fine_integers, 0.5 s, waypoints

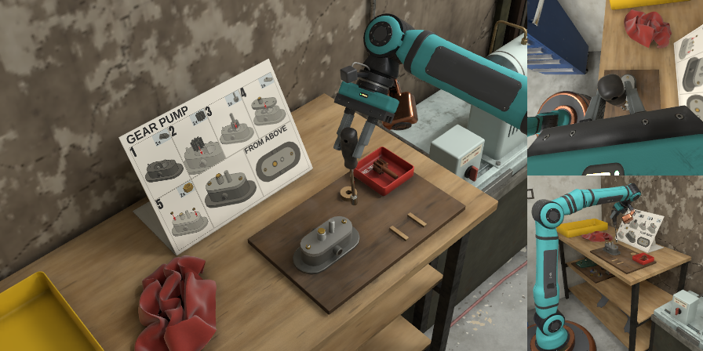R 675 -27 296, 7 66 -75, 99 -10 0, 33. Camera 241 895 1190, 42 -60 -69, -85 -52 -7
67456,-2723,29557,-19072,-17150,-7150,3311

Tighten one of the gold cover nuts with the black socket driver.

68589,-3552,27265,-17840,-16405,-8261,2319
